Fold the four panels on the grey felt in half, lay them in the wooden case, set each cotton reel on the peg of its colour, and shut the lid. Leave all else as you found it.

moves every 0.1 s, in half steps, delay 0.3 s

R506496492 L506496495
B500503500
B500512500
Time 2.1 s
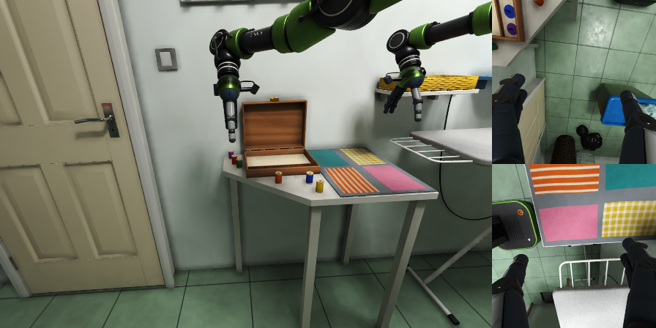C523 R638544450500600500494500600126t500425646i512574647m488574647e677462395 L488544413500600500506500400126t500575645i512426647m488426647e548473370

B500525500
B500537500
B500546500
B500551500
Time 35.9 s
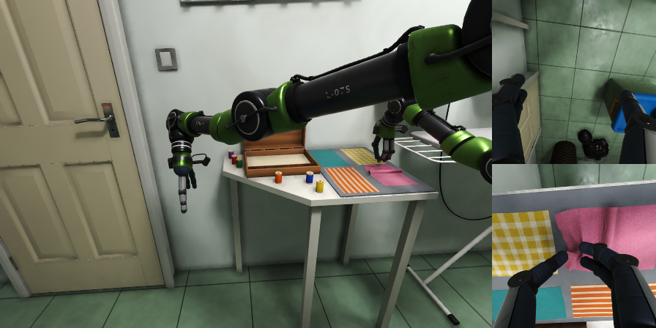C523 R637593468500600500506500400015t500483645i512515647m488515646e663563372 L449597411500600500506500400126t500575645i512426647m488426647e508524368

R501526510t500512495i500491497m500491497
R501526504t500494503i500505502m500504502
R502522500t500489505
R502514498m500507503
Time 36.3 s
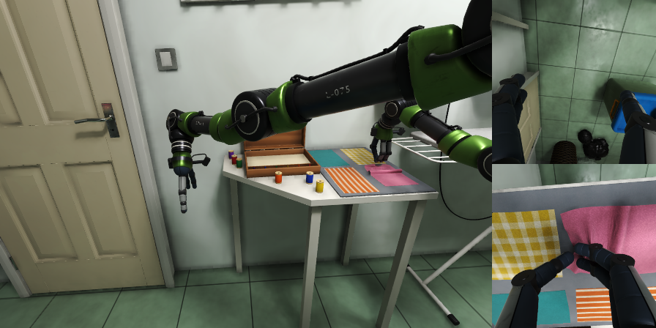C523 R636596471500600499506499400000t500494641i512507644m488508644e662561373 L449597411500600500506500400126t500575645i512426647m488426647e508524368

hold
Rm500503501
hold
Rm500504502
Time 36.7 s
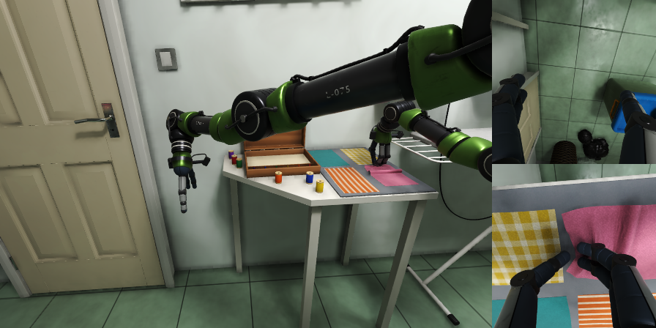C523 R636599472500600500506500400009t500486645i512513646m488512645e662561373 L449597411500600500506500400126t500575645i512426647m488426647e508524368

Rm500505502
hold
R505504497m500506503
hold
R502504498m500501500
Rm500498499
R500502498
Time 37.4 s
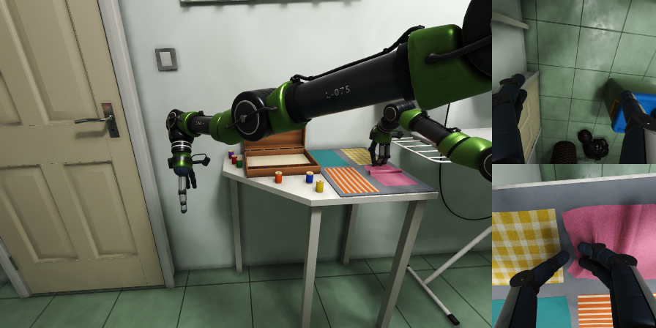C523 R636600472500600500506500400012t500485646i512514646m488515647e662561373 L449597411500600500506500400126t500575645i512426647m488426647e508524368

R502502498
R502502498m500498499
R502504498
hold
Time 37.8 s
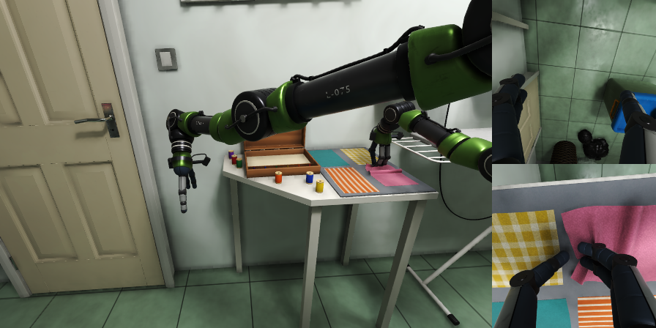C523 R636600472500600500506500400012t500485646i512514646m488515647e663561373 L449597411500600500506500400126t500575645i512426647m488426647e508524368

R502504498
Rm500499500
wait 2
Rt500504500i500496500m500496500
hold
Rt500505500i500496500m500496500
Rt500505500i500495500m500496500
Rt500505500m500496500
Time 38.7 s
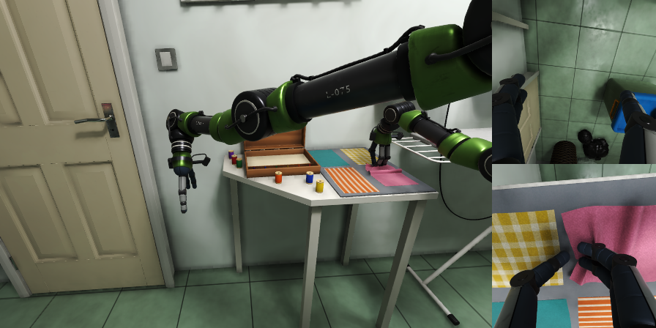C523 R636600472500600500506500400009t500486645i512512646m488513646e663561373 L449597411500600500506500400126t500575645i512426647m488426647e508524368

Rt500505500i500495500m500496500
Rt500505500i500495500m500496500
Rt500505500i500495500m500496500
R502506498t500505500i500495500m500496500
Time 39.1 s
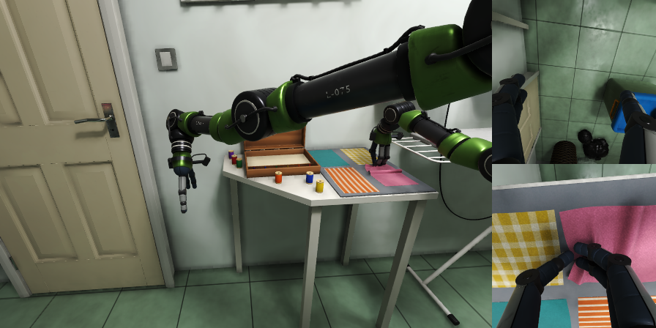C523 R636600472500600500506500400000t500492645i512508647m488509646e663561373 L449597411500600500506500400126t500575645i512426647m488426647e508524368

Ri500495500m500495500
Rm500495500
Rt500507496i500493497m500495497
R502506498t500519489i500484492m500486493
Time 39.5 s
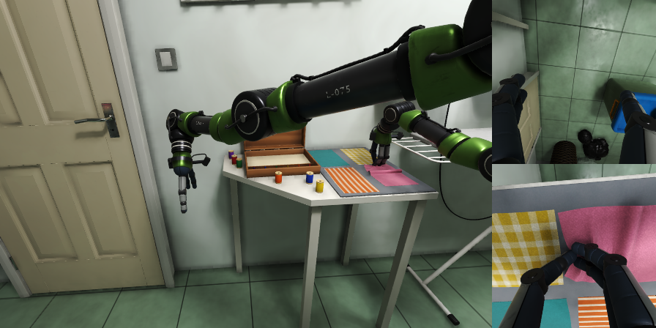C523 R636600472500600500506500400000t500496646i512505647m488506647e663561373 L449597411500600500506500400126t500575645i512426647m488426647e508524368

Rt500529482i500477487m500479488
Rt500530480i500475486m500477487
Rt500527481
hold
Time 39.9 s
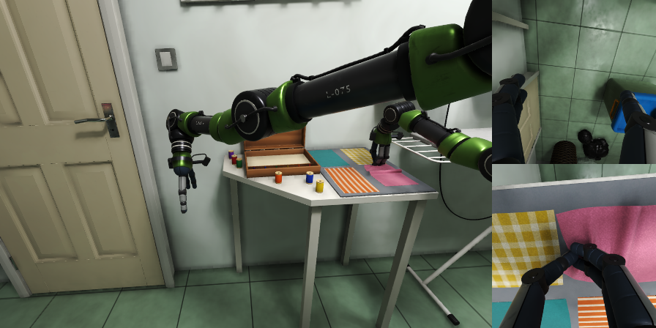C523 R636600472500600500506500400000t500497645i512504647m488503646e663561373 L449597411500600500506500400126t500575645i512426647m488426647e508524368

Rt500523483
Rm500482489
hold
R502498498
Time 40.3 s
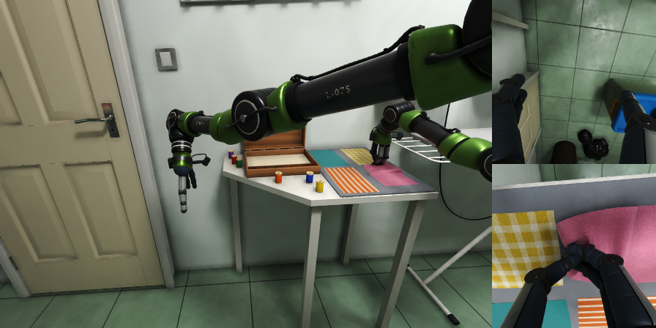C523 R636601472500600500506500400000t500503643i512501646m488499645e663561373 L449597411500600500506500400126t500575645i512426647m488426647e508524368

R502494498
R502490498502500500500
R501480496504500501500i500479487
R501470492506500501500
R501460490508500501500
R502456488510500501500
R502456484510500501500m500482489
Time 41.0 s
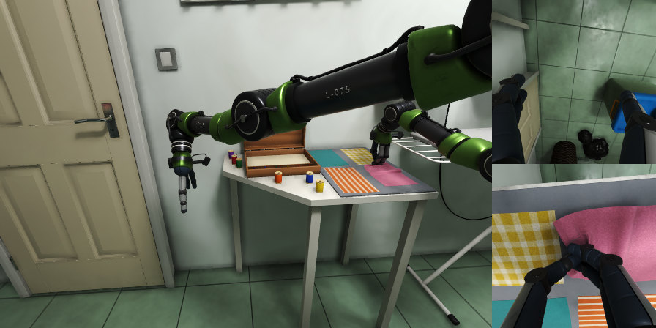C523 R636599472500600501506501400000t500503643i512499645m488499645e663562373 L449597411500600500506500400126t500575645i512426647m488426647e508524368

R503458480512500500500t500522484
R504458476512500500500
R504462472512500500500t500491503i500505502m500505502
R505464468514500502500
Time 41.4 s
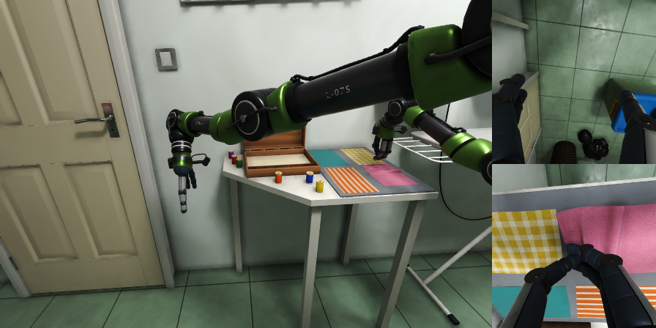C523 R636592470499600506506506400000t500504642i512499645m488499645e663563371 L449597411500600500506500400126t500575645i512426647m488426647e508524368

R505466464514500502500
R506470462516500502500t500496501i500502500m500502500
R504472460514500500500t500498500i500501500m500501500
R504476460514500500500
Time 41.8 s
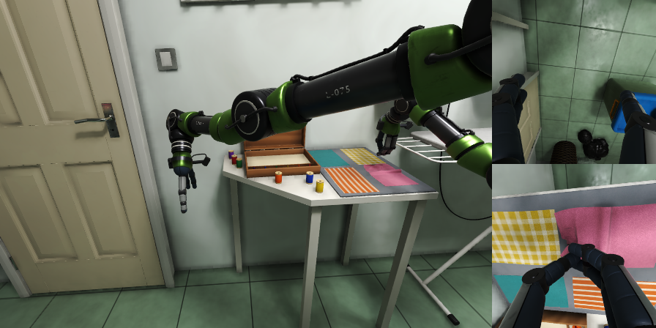C523 R637586466499599513506513401000t500500643i512501646m488501645e663567366 L449597411500600500506500400126t500575645i512426647m488426647e508524368

R504482462512500500500t500497501i500502500m500502501
R503486468512500502500t500495502i500503501m500503501
R504490476
Rt500495501i500504501
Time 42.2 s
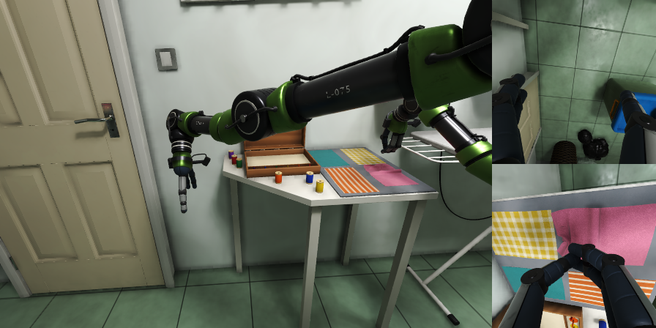C523 R637582460499598522506522403000t500500642i512501645m488501645e664572360 L449597411500600500506500400126t500575645i512426647m488426647e508524368

R503496492502500500500t500495501m500504501
hold
Rt500494502
Rt500494502i500505502m500505502
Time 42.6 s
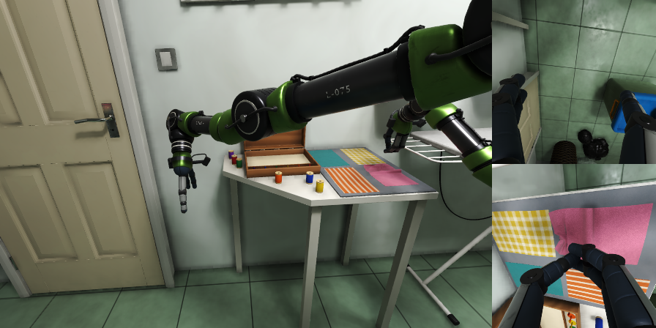C523 R637580457498597526506526404000t500500642i512501645m488501645e665574355 L449597411500600500506500400126t500575645i512426647m488426647e508524368

hold
R501502496498500500500t500492502i500507503m500507503
R501508496494500499500t500484503i500515503m500515503
R499518492488500498500t500475503i500524503m500524503
R499530492480500499500t500476502i500523502m500523502
R498538490476500498500t500486501m500514501
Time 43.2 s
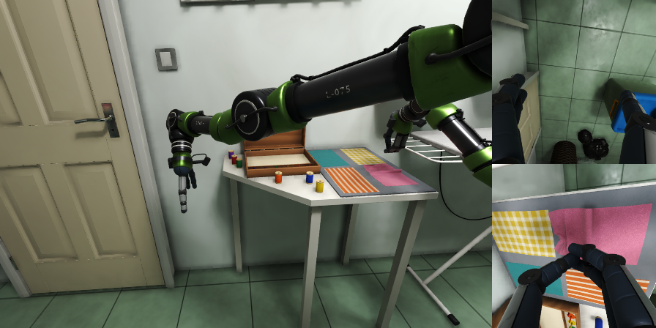C523 R637581457498597526506526404000t500499641i512501645m488501645e665575355 L449597411500600500506500400126t500575645i512426647m488426647e508524368

R498544490476500498500t500495501i500505500m500505500
R497546491476500498500t500500501
R499548492478500499500i500499499m500499499
R499548494480500499500t500502500i500498499m500498499
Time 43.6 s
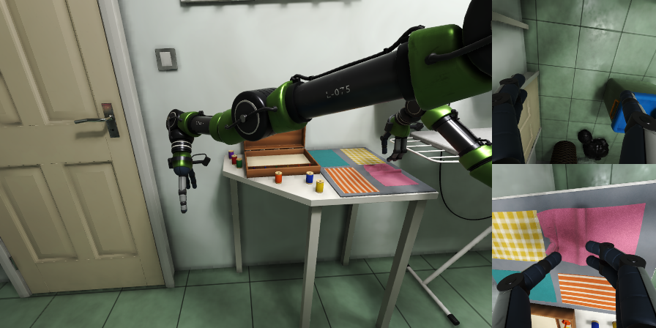C523 R637586455499599515506515401035t500473644i512525648m488525648e665573357 L449597411500600500506500400126t500575645i512426647m488426647e508524368

R501548496486500500500t500502500
R501544496490500501500
R501536496i500499500m500499500
R503526496
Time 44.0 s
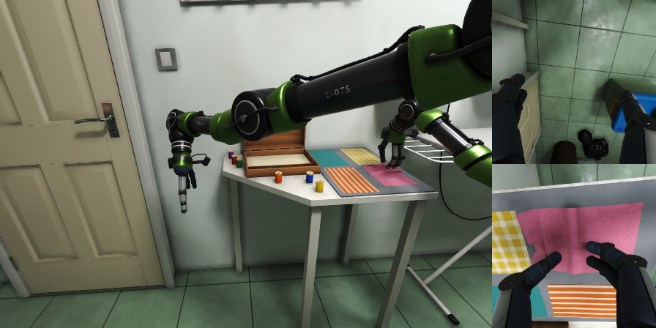C523 R636594454500600503506503400033t500474645i512524647m488524647e664572359 L449597411500600500506500400126t500575645i512426647m488426647e508524368

Rt500501501i500499500m500499500
Ri500498500m500499500
Rm500499500
Rt500501500i500499500
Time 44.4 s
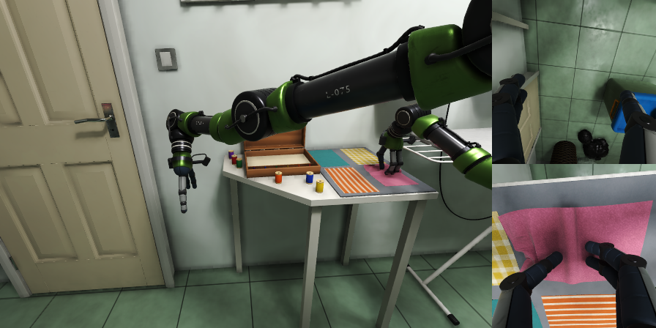C523 R636600454500600500506500400031t500475645i512523647m488523647e665572359 L449597411500600500506500400126t500575645i512426647m488426647e508524368

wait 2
R500500498
R500504498
R500506498
R502508498
R502508498
hold
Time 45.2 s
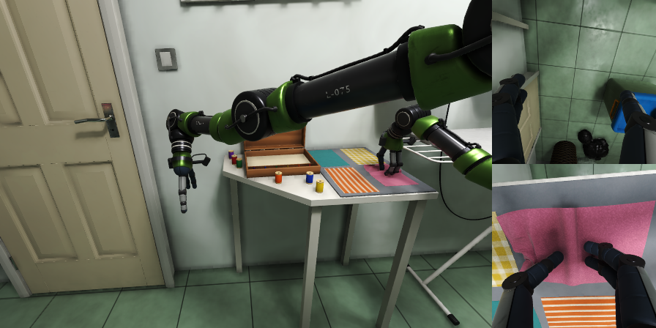C523 R636600454500600500506500400028t500477646i512522647m488522647e665572359 L449597411500600500506500400126t500575645i512426647m488426647e508524368

hold
hold
R502506498m500499500
hold
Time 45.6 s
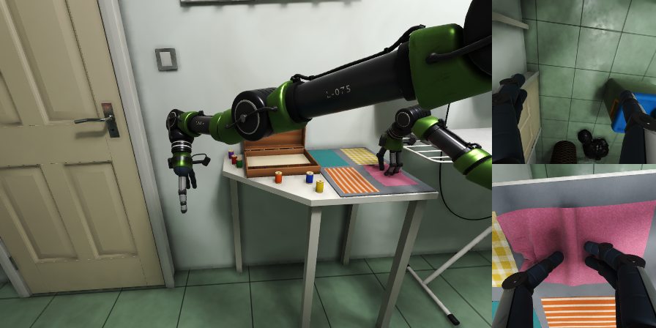C523 R636600454500600500506500400028t500477645i512522647m488523647e665572359 L449597411500600500506500400126t500575645i512426647m488426647e508524368

hold
Rt500505500i500495500m500495500
hold
Ri500495500m500495500
Rt500505500i500494500m500495500
R503504496t500505500m500495500
Rt500505500i500494500m500495500
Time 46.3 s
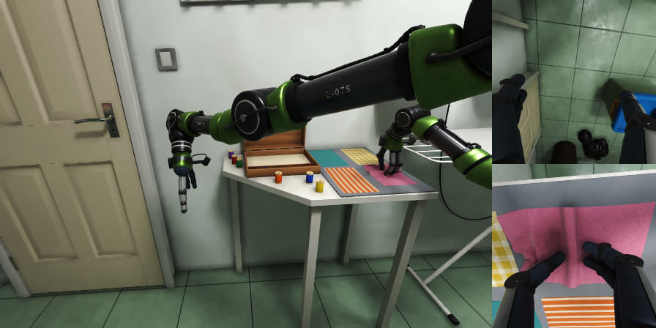C523 R636600454500600500506500400022t500480645i512520647m488519647e665572359 L449597411500600500506500400126t500575645i512426647m488426647e508524368

R503506496t500505500i500494500m500495500
Rt500505500i500494500m500495500
Rt500505500i500494500m500495500
Rt500505500i500494500m500494500
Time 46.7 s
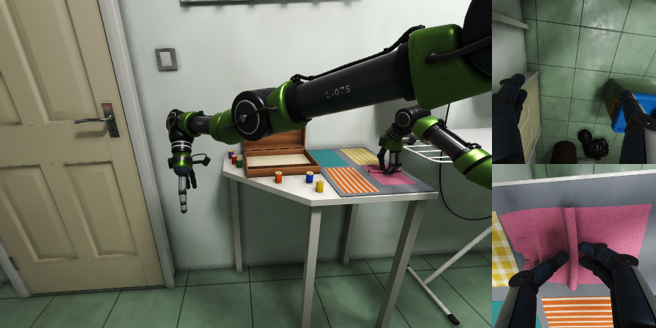C523 R636600454500600500506500400013t500484646i512515647m488514647e665572359 L449597411500600500506500400126t500575645i512426647m488426647e508524368

Rt500505500i500494500m500494500
Rt500506500i500494500m500494500
Rt500501499i500493499m500493499
R502506498i500493499m500493499
